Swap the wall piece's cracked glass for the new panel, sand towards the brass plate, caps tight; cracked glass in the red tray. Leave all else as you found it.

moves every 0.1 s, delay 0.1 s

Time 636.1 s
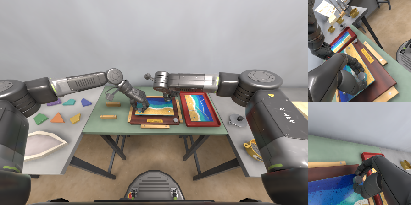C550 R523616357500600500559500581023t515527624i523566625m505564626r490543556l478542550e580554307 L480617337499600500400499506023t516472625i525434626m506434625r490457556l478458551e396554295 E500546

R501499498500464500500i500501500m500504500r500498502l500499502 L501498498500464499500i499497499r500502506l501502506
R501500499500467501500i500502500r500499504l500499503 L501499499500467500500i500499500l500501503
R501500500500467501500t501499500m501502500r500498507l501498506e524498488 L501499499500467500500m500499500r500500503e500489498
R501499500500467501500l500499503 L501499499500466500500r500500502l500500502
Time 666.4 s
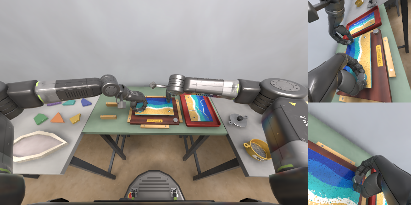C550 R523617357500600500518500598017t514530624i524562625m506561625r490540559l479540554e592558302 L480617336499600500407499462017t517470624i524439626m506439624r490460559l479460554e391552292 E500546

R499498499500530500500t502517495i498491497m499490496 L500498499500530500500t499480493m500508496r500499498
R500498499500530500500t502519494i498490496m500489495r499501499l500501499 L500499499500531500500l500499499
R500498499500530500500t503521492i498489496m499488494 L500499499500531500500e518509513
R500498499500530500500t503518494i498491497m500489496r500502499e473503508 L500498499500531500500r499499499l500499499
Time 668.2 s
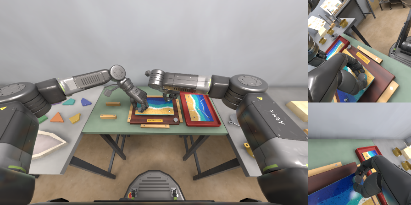C550 R523616356500600500580499559019t514529624i524562625m506562626r490543556l478542551e573559308 L480616336500600500406500535018t519471624i525438626m505439625r490457556l478458551e401559299 E500546

R500498499500470500500t500498500i500502500m500502500 L500499499500471500500t500502500i500498500m500498500
R500498499500461500500t500498500i500502500m500502500e533492490 L500499499500461500500t500502500i500498500m500497500e479486486
R501499499500459500500t500496500i500505500m500507499r500499502l500499501 L500499498500458500500t499505500i500492499m500494500r500502502l500501501
R501499498500461501500t501497500m500507499r500498506l501498505 L501498498500460499500t498503500i499493499m501494500r500501504l501502505
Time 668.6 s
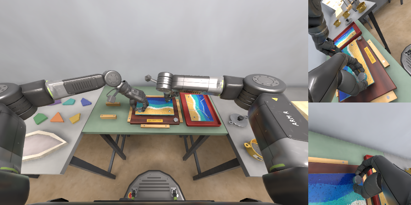C550 R523616356500600500549500587024t514527624i524565625m506565626r490543556l478542551e582558306 L480616336499600500400499494023t518473624i525435626m505436625r490457556l478458551e395557294 E500546

R501499498500470501500m500504499r500499505l501499504 L502498498500470499500t497502500i499495499r500503505l500501504
R501499499r500499503l500500505 L502498499500485499500i499499500r500501506l501502506
Rr500500502l500499504 Li500501500
R500500500500500500500r500500502l501499504 Lr500499503
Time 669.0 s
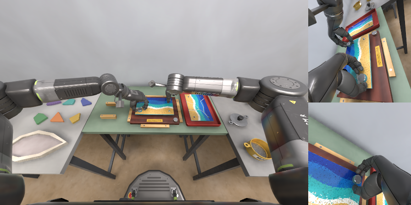C550 R523616356500600500517500599031t514524624i524569626m506571625r490541561l478540556e591557302 L480616336501600500408501461032t516476624i524429625m506430625r490460562l478460557e390551292 E500546

Rr500500502 Lr500500502l500500502
Rt501503500i500496500m500497500r500499504l501500502 Lr500500502
Rt501504500i500495500m500496500
Ri500494500m500496500 L500500499
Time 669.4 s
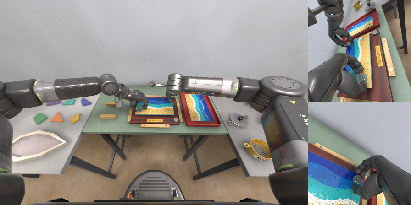C550 R523616356500600500517500598028t515525624i524568626m506569625r490540565l479539559e592557302 L480616336501600500408501461031t516476624i524430625m506430625r490460565l478461559e391551291 E500546

Rt500504500i500494500m500496500 L499500499500500501500
R501499499500501500500i500494500m500496500
R501499499500502500500t500503500i500499499m501496500 L500499499500502500500
R500499499500504500500t500498500i499500499m501496500 L501499499500504500500
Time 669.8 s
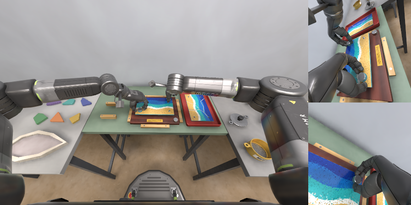C550 R523616356500600500518500598020t515528624i524563626m506564625r490540566l479539560e592557302 L480616336500600500408500461031t516476624i524430625m506430625r490460566l478461559e391551291 E500546

R500499499500510500500t500504499i499495499m500499499e491498504 L501499499500511500500
R500499499500518500500t501512497i499490498m499495498r500501498l500500498 L501498499500518500500
R500499499500525500500t502517495i499489497m499494497r500500497l501500497 L500499500500525500500
R500499499500529500500i498490497m500493497 L500499499500528500500e511511509
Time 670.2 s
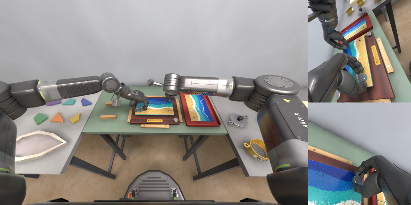C550 R523616357500600500535500594018t515529624i525561626m506563625r490540565l479539559e589557303 L480616336500600500402500478031t516476624i524430625m506430625r490460566l478461559e391553292 E500546

R501499499500530500500r500500497l501500497 L501499499500530500500
R501498499500528499500t503515495m500493497r500500497e475502508 L501498499501529500500
R501498498500522499500t504516495i498490497l500500498 L501498499500523500500
R501499498500515499500m499492497r500500497l500500498 L501499499500515500500
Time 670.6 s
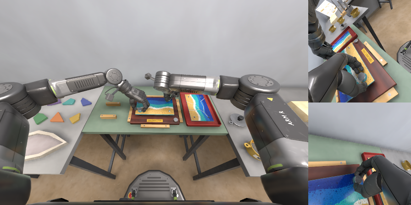C550 R523616356500600500568500574017t514530624i524561626m506563625r490540561l479539556e580558307 L480616336500600500401500517031t515476624i524430625m506430625r490460566l478461559e396557295 E500546

R501499498500511500500t505518494i498489496m499491496l500500498 L501499498500511500500
R501499498500510500500t505521493i497488496m500490496r500501497l500501498 L501499498500510500500
R501499499500498500500l500501498 L501499499500497500500
Rr500501498
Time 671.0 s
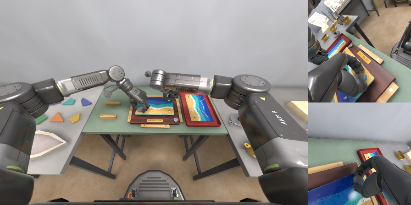C550 R523616356500600500578500563016t514531624i525560626m506563625r490540558l479540553e575559308 L480616336500600500405500532031t515476624i524430625m506430625r490460566l478461559e400559298 E500546

Rt506521493r500501498l500501498
hold
L500499500
Rt503514496i498492497m499493497r500501500 Lt500505500i500496500m500495500
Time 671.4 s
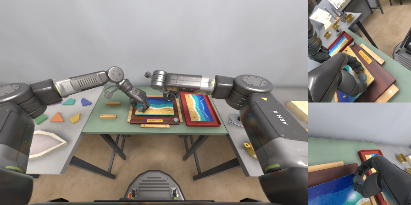C550 R523616357500600500574500567016t515530624i525560626m507563625r490541556l478541551e576559308 L480616336500600500403500525031t515476624i524430625m506430625r490460566l478461559e399559297 E500546

Rt501503499i500498499m500498499r500500501 Li500495500m500494500
Rt500499500i500501500m500501500l500500501
Rt500499500i500502500m501502500
R501497499t500498500i500502500m500502500 L501497499t500501500
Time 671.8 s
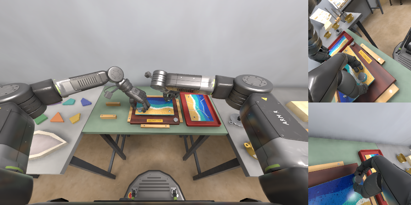C550 R523616357500600500574500567019t514528624i525562626m506564625r490541557l478541551e576559308 L480616336500600500403500525041t515481624i524425625m506425625r490460566l478461559e399559297 E500546

R501491499t500498500i500502500m500502500 L501491499
R501485498500499500500t501493500i500509500m500507500r500499502l500500501 L501485499
R501481497500495500500t501490500i499513499m500510500r500499504l500500503 L500481500500499500500
R501483494500488500500t500492500i499511499l501498505 L499483503500497500500
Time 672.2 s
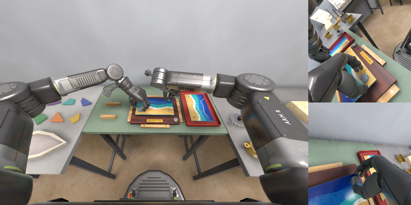C550 R523613356500600500573500568029t515524624i525568626m507569625r490541558l478541552e576558308 L480613336500600500403500525042t515481624i524425625m506424625r490460566l478461559e398558297 E500546

R503489490500476500500t500496500l501499503e527489492 L498489509500494500500
R505496484500463501500i499501500r500500502l500500503e540491486 L497496515500492500500e502494501
R506499479500451501500r500500502l500500502e551493479 L496499519500489501500e502495501
R506499476500444501500e556497472 L496498522501487501500
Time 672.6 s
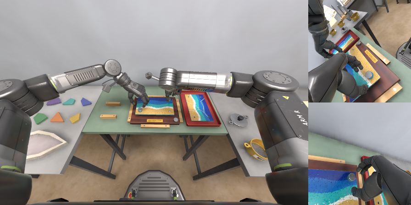C550 R524609352500600500543500590042t515518624i524576625m507575625r490540562l478540557e586554305 L479609341500600499401501517042t515481624i524425625m506424625r490460566l478461559e398556297 E500546

R507499475500442500500r500500502e554499468 L495499522501487500500
R507498475500442500500r500500502l501500501e549499466 L494499522501487500500
R506498477500445501500e540496468 L494499521500487500500
R505499479500448502500r500500502e529492474 L495499520500488500500
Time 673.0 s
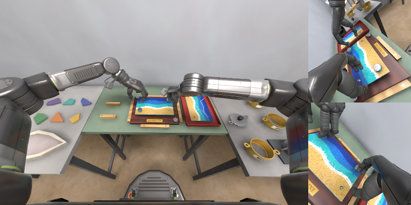C550 R526609343501600500468500595042t515518624i523575625m507575625r490540564l479540558e606553293 L477609350500600500400500499042t515481624i524425625m506424625r490460566l478461559e399554298 E500546

R504499481500452502500l500499501 L496499519501489500500
R504499481500455501500 L495500517501490500500
R504498482500456501500 L495498517501490500500
R504498482499456501500 L495498516500490500500
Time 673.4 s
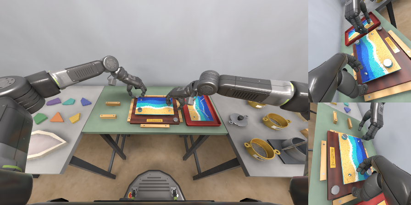C550 R528609335501600501417500556042t515518624i523575625m507575625r490540566l479539560e615551284 L475609358500600500401500484042t515481624i524425625m506424625r490460566l478461559e400554298 E500546

R504499482499455501500e499522501 L496499517500489500500
R504501481499454501500e493526506 L496501518500489500500
R504505480499452500500 L495504518501489500500
R503507482500458500500 L495508515501491500500
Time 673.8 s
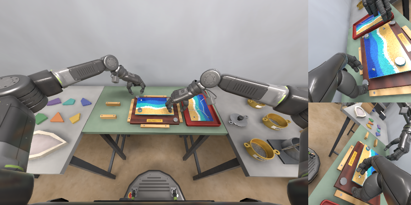C550 R530610328500600500400500499042t515518624i523575625m507575625r490540566l479539560e615558284 L473610365500600500405500470042t515481624i524425625m506424625r490460566l478461559e402554300 E500546

R502509487500469501500 L496510511501493500500
R501508492499483500500 L498508506500496500500
R501505496 L500504502
R500502498500498500500 L500501499
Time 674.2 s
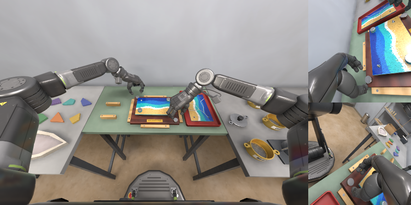C550 R531613324500600500407500462042t515518624i523575625m507575625r490540566l479539560e611562288 L472614369500600500408500462042t515481624i524425625m506424625r490460566l478461559e403555300 E500546

hold
R500500499500500500500
hold
hold
R500503499 L500503500
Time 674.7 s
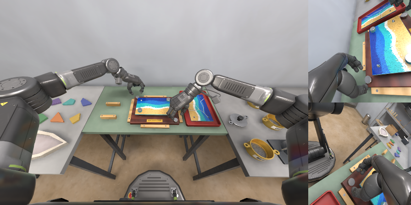C550 R531614324500600500408500462042t515518624i523575625m507575625r490540566l479539560e611563288 L472614369500600500408500462042t515481624i524425625m506424625r490460566l478461559e403556300 E500546

R500508500 L500508500
R500513500 L500514500
R500516499 L499517499
R500517499 L500516499
